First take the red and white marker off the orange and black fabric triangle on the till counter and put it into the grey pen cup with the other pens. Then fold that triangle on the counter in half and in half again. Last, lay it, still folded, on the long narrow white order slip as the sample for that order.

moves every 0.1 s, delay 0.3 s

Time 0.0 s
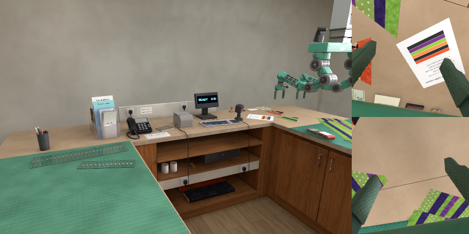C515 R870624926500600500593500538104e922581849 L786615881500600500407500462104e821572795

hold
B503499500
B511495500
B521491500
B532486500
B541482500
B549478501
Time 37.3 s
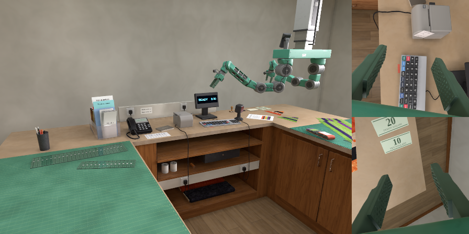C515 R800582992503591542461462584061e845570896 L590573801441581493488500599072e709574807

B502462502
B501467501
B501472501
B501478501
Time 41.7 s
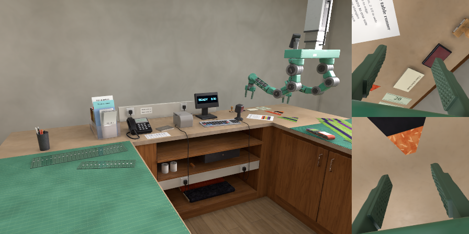C515 R844646963494600497458500591061e890593880 L722624930496599512436488576072e773595847

R500500500 L552516513498505497500e513505499
L553515511499506498500
L554516509499506498500
L554516506498506498500
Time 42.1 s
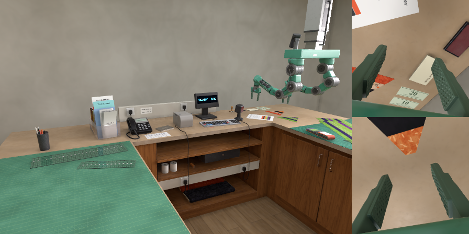C515 R844646963494600497458500591061e890593880 L743631936500600510441492580072e778597847

L554516503498506498500
L554516501498506498500
L555516499498506498500
L554515500498506498500
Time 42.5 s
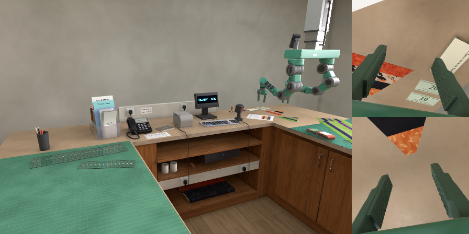C515 R844646963494600497458500591061e890593880 L765638939503600507448495585072e784600845

L550514500498506499500
L532509500
L512503500
L500500500500500499500
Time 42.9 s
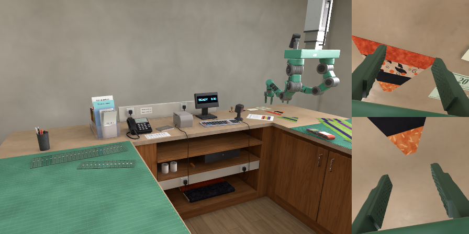C515 R844646963494600497458500591061e890593880 L788644939506600504455499590072e788601844

L499500500
hold
R494505497499500502500 L505505502501500498500
R484515492497500505500 L513515507502500495500
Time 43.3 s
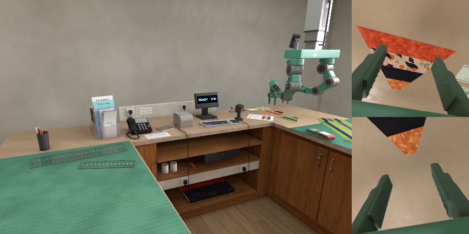C515 R844646963494600497458500591061e890593880 L794646939506600503457500590072e789602845

R476523489496500508500 L520523510504500492500
R472526488496501509500 L522525511505501491500
R475528489497501507500 L519528509504501493500
R481534491 L514534508502500496500
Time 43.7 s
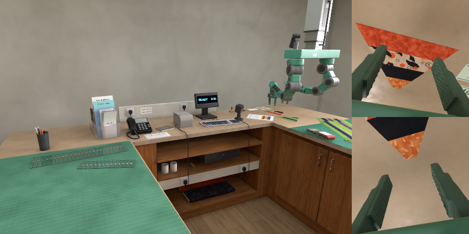C515 R840650961489599495458500591061e890595880 L797650941511599505457500590072e789603844

R489535494 L509535505
R495531497 L504531502
R499523500500500501500 L501524500
R501518501 L500518500
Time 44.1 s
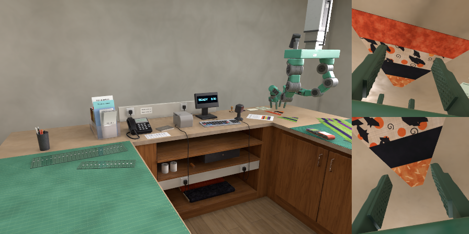C515 R831663957482598491458500591061e890599880 L804663944519598508458500591072e789605845

R501512500 L499512500500500500486
L500507500
R501504499500500500490 L500505499500500500490
R500504499500500500490 L500506498500500500490
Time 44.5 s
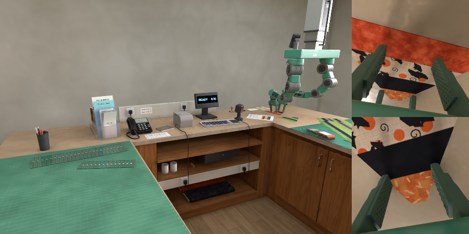C515 R830672957481598491458500591061e889600881 L805672945519598509458500591072e789606845

R500505498500500499490 L500508498500500500490
R500507498 L500508498500500500490
R500508498 L500508498499500501490
R501508497499500500490 L501509497499500501490
